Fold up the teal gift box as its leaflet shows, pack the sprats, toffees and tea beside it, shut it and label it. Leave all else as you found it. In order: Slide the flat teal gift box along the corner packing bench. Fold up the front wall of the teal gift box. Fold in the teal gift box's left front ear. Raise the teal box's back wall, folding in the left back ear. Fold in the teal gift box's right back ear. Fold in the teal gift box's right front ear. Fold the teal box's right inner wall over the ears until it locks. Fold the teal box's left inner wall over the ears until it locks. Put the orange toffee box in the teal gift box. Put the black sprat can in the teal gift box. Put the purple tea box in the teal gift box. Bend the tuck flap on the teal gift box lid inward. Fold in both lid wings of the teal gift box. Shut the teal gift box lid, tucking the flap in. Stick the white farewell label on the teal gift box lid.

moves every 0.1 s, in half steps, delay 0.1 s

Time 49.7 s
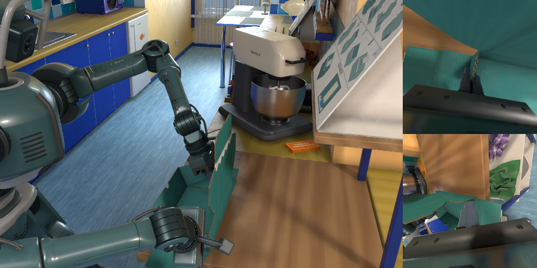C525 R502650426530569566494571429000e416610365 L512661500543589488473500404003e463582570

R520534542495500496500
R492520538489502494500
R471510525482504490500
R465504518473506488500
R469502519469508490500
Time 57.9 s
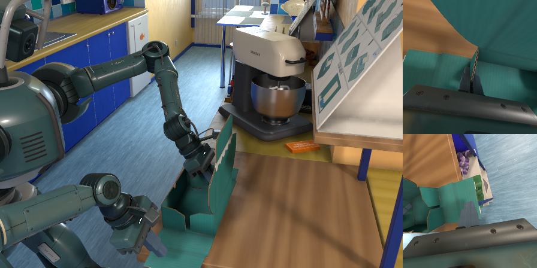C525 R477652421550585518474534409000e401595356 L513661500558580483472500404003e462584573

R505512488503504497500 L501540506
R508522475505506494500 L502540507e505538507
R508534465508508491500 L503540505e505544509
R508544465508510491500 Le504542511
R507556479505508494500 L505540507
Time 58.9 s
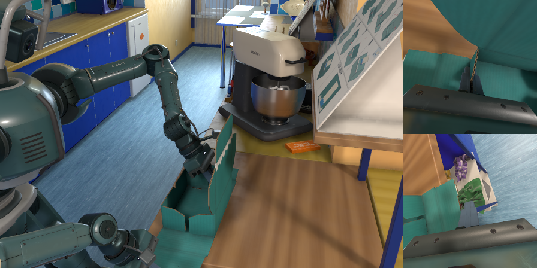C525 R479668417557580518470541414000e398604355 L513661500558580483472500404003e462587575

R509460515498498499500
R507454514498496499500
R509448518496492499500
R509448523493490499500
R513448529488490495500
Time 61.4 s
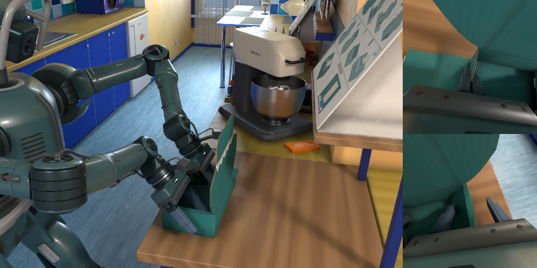C525 R497654451562577482472500404070e440591393 L513661500558580483472500404003e462587575

R509522495499500502476
R507514498
R504508498500500500500
hold
hold
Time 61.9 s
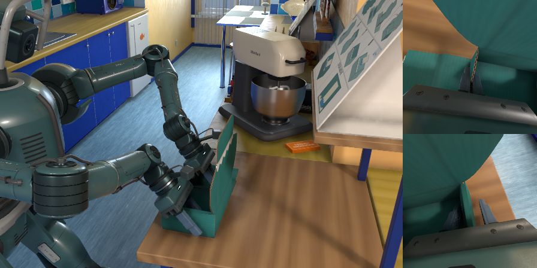C525 R498658450562577482472500404042e440593393 L513661500558580483472500404003e462587575

R503506500499500502483
hold
R503506500500500500500
hold
hold
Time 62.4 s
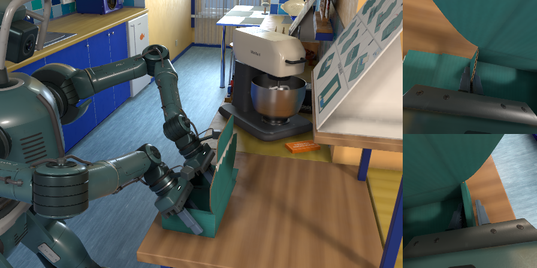C525 R498658450561577482472500404026e440593393 L513661500558580483472500404003e462587575

R503504497500502500484
R503506497
R504508493497502500500
hold
R504508495497500500497
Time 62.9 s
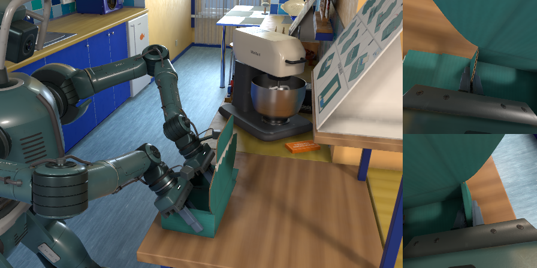C525 R498658450561577483472501404011e440593393 L513661499558580483471500404003e462587575

hold
R505508497497500500495
R505508497498500499495
R505508497500500500495
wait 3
R504514495498500499508 L504540508501496498508
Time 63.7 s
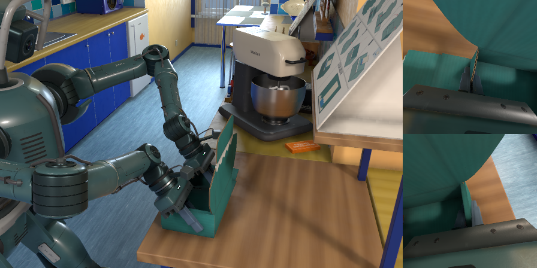C525 R498658450561577482472500404009e440593393 L513661499558579483471500404003e462587575

R504520495 L505540507502496501500
R504528495 L505540507505496507500
R502536494 L505540507505496512500
R502540494
R504542493 L505538507505496509500
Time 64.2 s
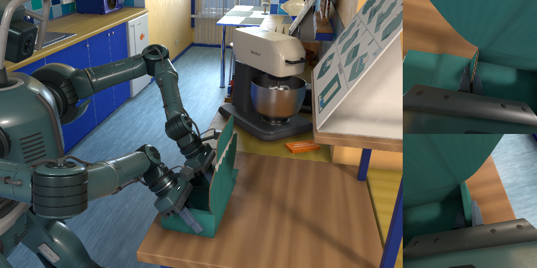C525 R498658450561577482472500404010e440594393 L513661499555582484471500404003e462587574

hold
R504538493497500497500 L505538507504498508500
hold
hold
hold
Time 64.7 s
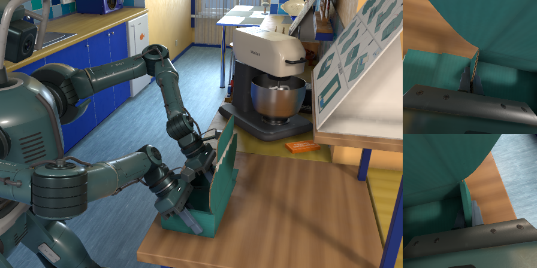C525 R498659450560578483472501404010e440594393 L513661499554582484472500404003e462587573

R506534492497500495490 L503532505504500508510
L502524504502500510513
R505530494 L499512504501502511500
R505528494 L501498506500502510508
L497488500494504513500
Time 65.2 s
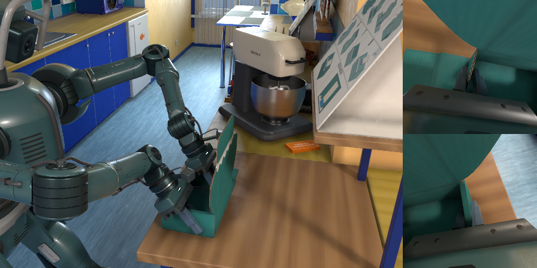C525 R498659450560578483472501404009e440594393 L513661499551584483470498404016e462587574

R505526494 L495480493489508517507
L490484490485512521500e490494518
L489490485484512523500
L490494474486508520500
L493498461494504513500
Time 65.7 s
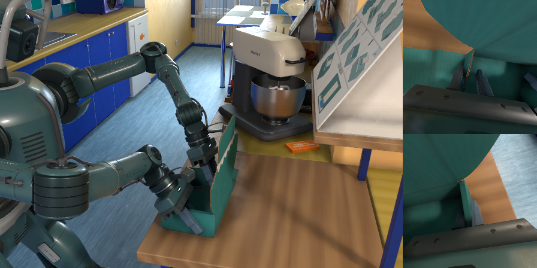C525 R498659450560578483472500404009e440594393 L510657498536588470464483408030e460586578

L505500450502502507500
L516504446507500504487
L524508458507498501500
L526508475504498501477e513496462
L519506495
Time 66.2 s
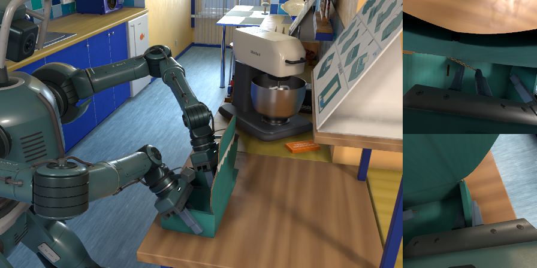C525 R498659450560578483472501404009e440594393 L512656486529591470464481408021e465586567

L510504513500500500488
L499506538500498503500
L484504544499500507500
L487504544506500515500
L497504539512498526500
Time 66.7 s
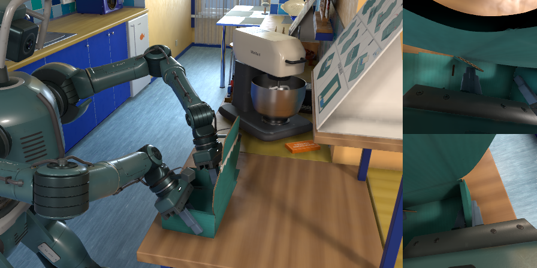C525 R498659450559578482471500404009e440594393 L511657491526592471465481408000e464586570

L507502548512498526500
L515500564510500519500
L508500574502500510500e477504546
L493502572493502502500e466502563
L465504552488502498500
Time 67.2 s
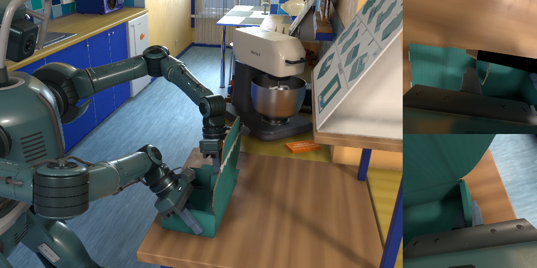C525 R498659450559578482471500404009e440594393 L512657506510597478469482407000e461587576

L445506529490502497500
L456508497494500501500
L479506469501500506500
L492506447505500509500
L494504435508500512500
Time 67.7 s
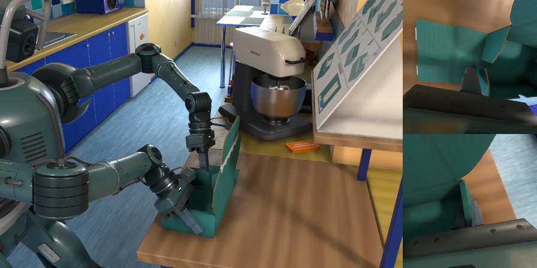C525 R498659450559578482471500404009e440594393 L502657511510595471468476408000e455588586

L480504437508500512500e534486437
L467502446508500512500
L464502462507500511500
L471502476504500508500
L485502490
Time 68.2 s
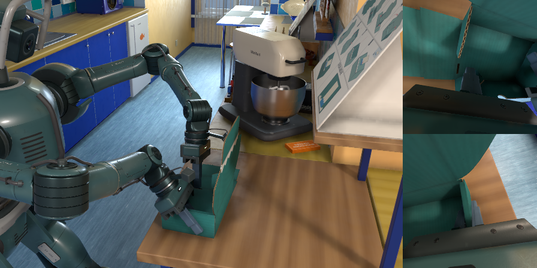C525 R498659450559578483471500404009e440594393 L495657496500598478471479407000e462585573

L503502500500500500500
L530502517497500495500
L549500535494500492500
L552494559490500487500
L547486578488498483500e459506572
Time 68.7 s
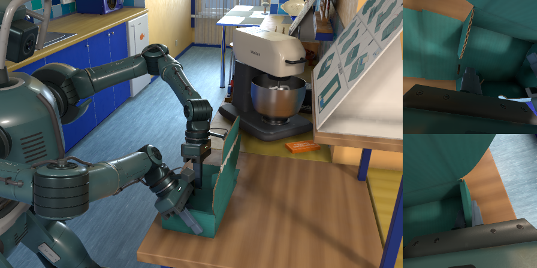C525 R498659450559578482471500404009e440594393 L498657499502597476470478407000e462586575

L540482590485496480500e445504582
L534484593484492479500
L532490596484486479500
L530494595483484480500
L527498577486488486500
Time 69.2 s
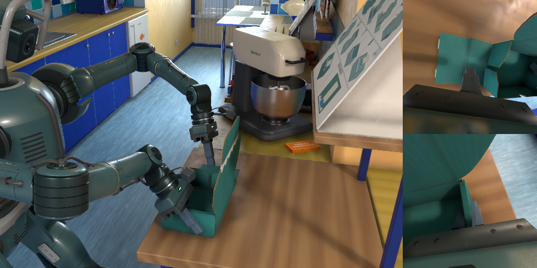C525 R498659450559578483471500404009e440594393 L508653523522591465471472409000e446590596

L521500556490490490500
L513502529495494493500
hold
hold
hold
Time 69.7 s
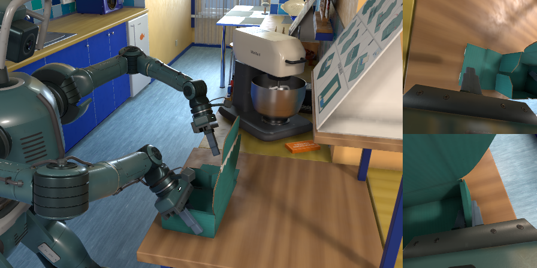C525 R498659450560578483471500404009e440594393 L511652536533585460475467409000e436595605

hold
hold
L503500500
hold
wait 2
L509510508496496499500
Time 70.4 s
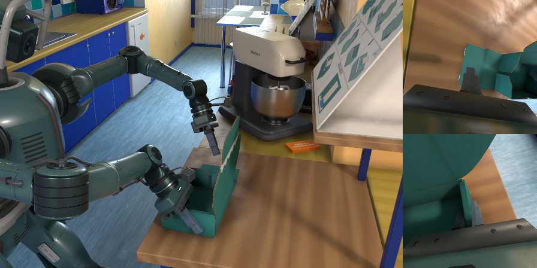C525 R498659450560578483471500404009e440594393 L511652536533585460475467409000e436595605

L517518517491494498500
R504526495499500494500 L522528526488492495500
L524534528487490494500
R504526495504500493500 L517534520
R504526495506500492500 L511528509496496499500
